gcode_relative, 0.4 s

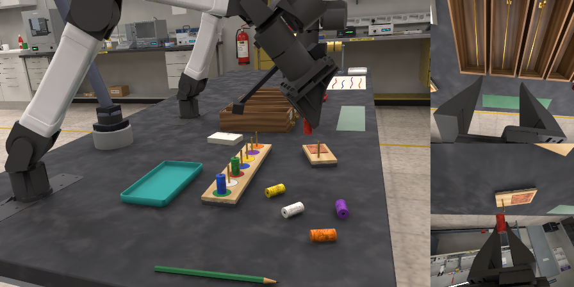R 524 -22 95, 51 33 -79, -53 85 1, 15. L 398 294 108, -2 0 -100, 2 100 0, 75. Camera 672 -710 287, -44 84 -31, 90 44 -7

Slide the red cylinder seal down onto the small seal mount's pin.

T1 G91 G1 X23.1 Y11.3 Z-8.2 A-0.3 B0.1 C-0.4 S4.9
